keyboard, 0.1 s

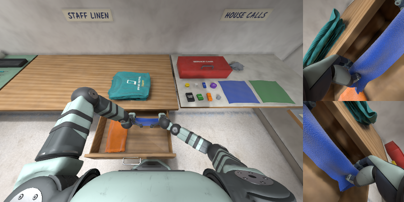R 70 774 347, 0 100 0, -1 0 100, 10, tips 14 30 104, 16 52 105, 3 52 105, -11 48 103. L -139 772 349, -1 100 1, 0 1 -100, 10, tips 14 -31 103, 19 -53 105, 4 -53 105, -11 -51 103. Base. Head 0 55. Camera 1517, 0 82 57, 100 0 0

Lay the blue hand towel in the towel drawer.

R> f6 w2 x10 L> f6 w2 x9
